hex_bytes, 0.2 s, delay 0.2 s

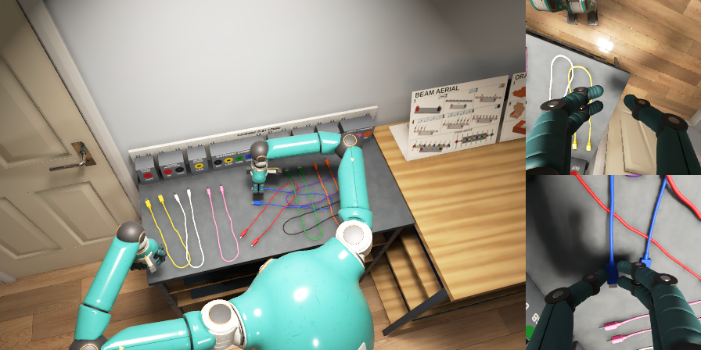R 8 1345 773, -2 100 -4, 2 -4 -100, 10, tips 0 -15 145, 12 13 147, -12 12 146. L -335 1237 430, 0 100 1, -85 1 -53, 27, tips 0 23 146, 12 -21 147, -12 -21 147. Base. Camera 1384, 2 85 53, 100 -2 0

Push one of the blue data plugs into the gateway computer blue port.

7FC8027B4800800800FFF800800800800800800800800800800800800800800800C9A800800800800800800800800800800800800
